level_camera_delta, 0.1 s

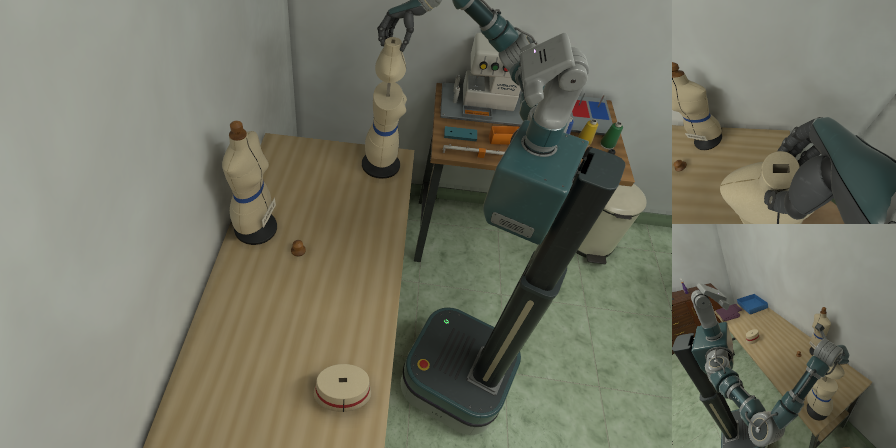R 170 818 1357, -24 87 -44, -88 0 47, 45, tips 15 13 124, 21 72 125, 4 74 125, -13 67 121, -28 68 109. Base. Camera 2113, 0 78 63, 100 0 0

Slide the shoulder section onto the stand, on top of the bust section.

R500503500500500500486t502523496i499487497m500493498r500498499l500500500 B500500500
